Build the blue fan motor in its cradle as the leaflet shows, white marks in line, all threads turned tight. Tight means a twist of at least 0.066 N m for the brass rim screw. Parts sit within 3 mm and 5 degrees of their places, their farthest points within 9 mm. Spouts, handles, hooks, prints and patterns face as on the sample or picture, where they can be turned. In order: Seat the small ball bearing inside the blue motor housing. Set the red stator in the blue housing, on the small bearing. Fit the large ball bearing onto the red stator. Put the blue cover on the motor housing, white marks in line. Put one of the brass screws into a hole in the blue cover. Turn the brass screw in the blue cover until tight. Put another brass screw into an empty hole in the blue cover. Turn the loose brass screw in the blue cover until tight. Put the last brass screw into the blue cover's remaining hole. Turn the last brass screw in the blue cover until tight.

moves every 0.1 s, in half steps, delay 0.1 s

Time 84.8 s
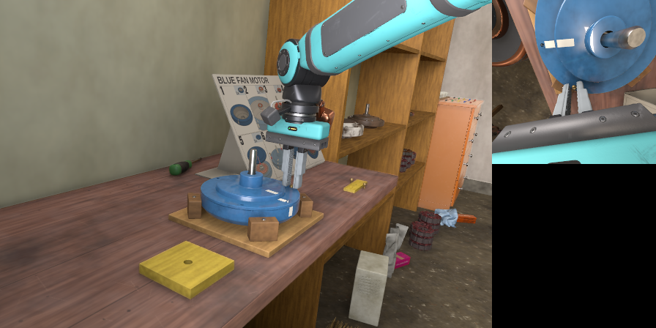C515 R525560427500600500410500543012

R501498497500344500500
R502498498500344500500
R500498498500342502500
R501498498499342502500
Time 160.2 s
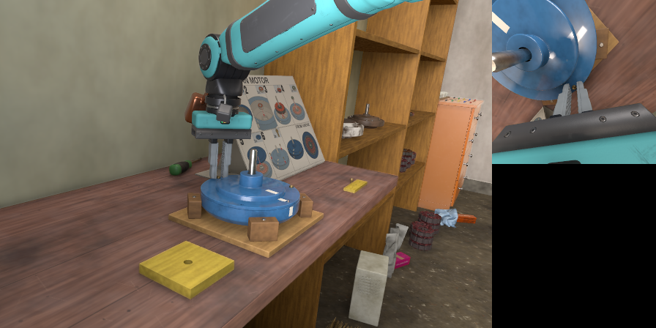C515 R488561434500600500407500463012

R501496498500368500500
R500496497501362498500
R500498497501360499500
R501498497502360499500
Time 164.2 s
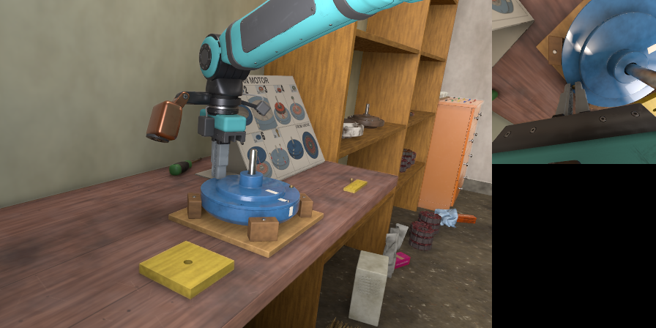C515 R488561434500600500551500414006

hold
hold
hold
hold
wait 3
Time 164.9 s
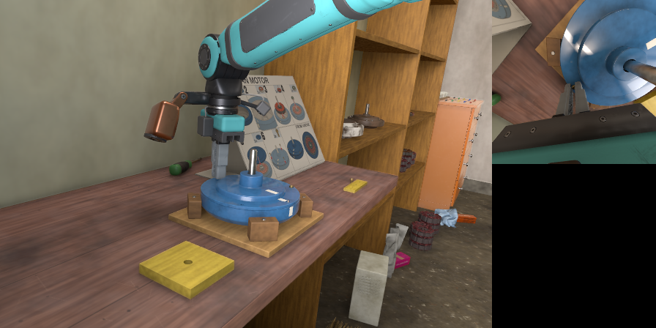C515 R488561434500600500547500412006

hold
R501496498502500501510
R501494498500500500508
hold
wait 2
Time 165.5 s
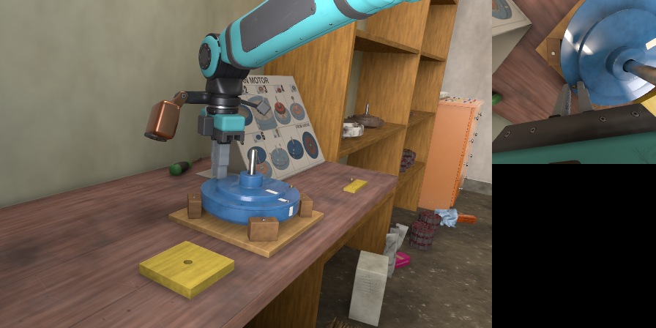C515 R488560434500600500547500412014

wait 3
R500498496
hold
hold
R501486498
R501474498502504501508
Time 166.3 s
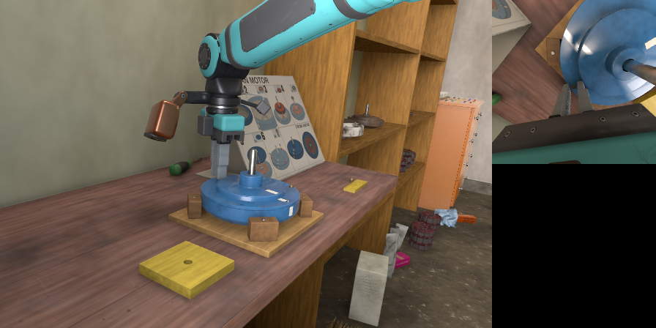C515 R488560434500600500547500412014

R505464503510514503500
R512462507517526502500
R526462515522536505500
R537470526526540506500
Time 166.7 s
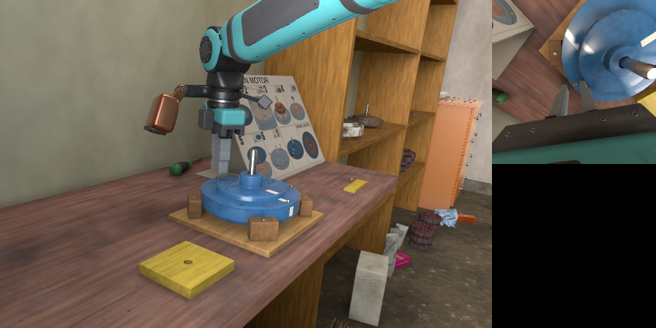C515 R488556435499600504542504409022

R555476540527542509500
R572480548527542509500
R594488557526544509500
R608494567525544509500
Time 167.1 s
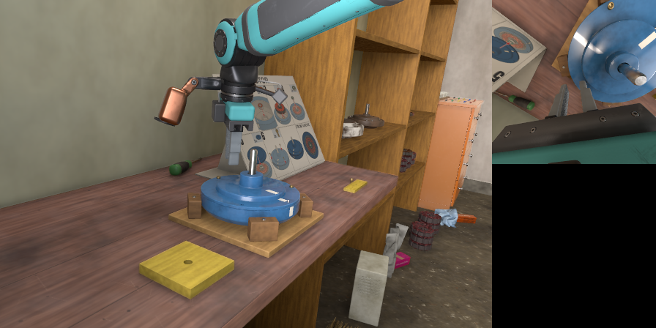C515 R494553439498599515524515404022

R622500574525542510500
R629504577523538508500
R633508577522536507500
R633510579520534506500
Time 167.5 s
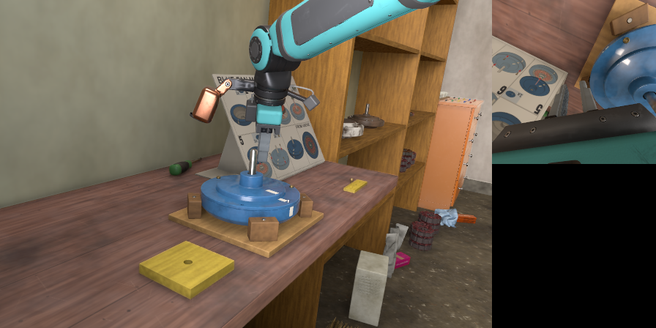C515 R513552451498596529498529404022

R633514577516534507500
R631516575511532509500
R630516573508532511500
R631518574504530511500
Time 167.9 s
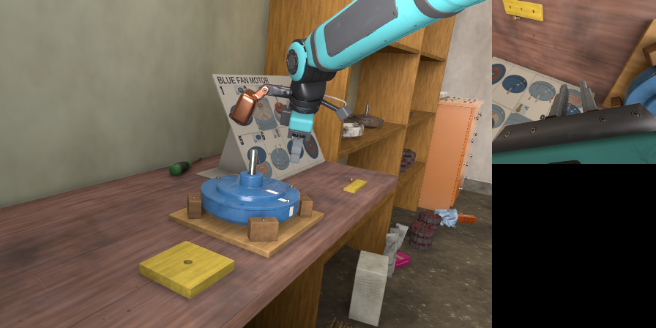C515 R533555463500593538480537409022

R634518574503532512500
R634520573501534512500
R630522572501538515500
R623522568502542516500
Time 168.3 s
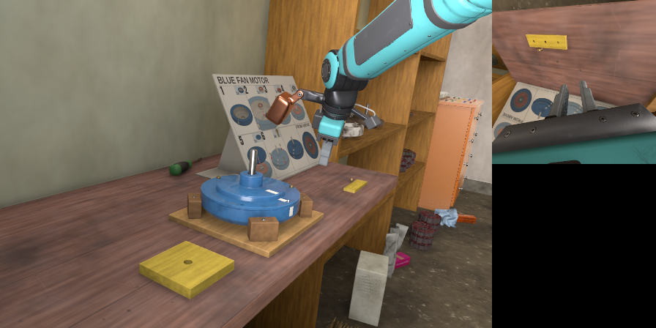C515 R553558475500592539462536415022

R608522559502544519500
R588520547500544518500
R559518532500540516500
R536514517502534513500
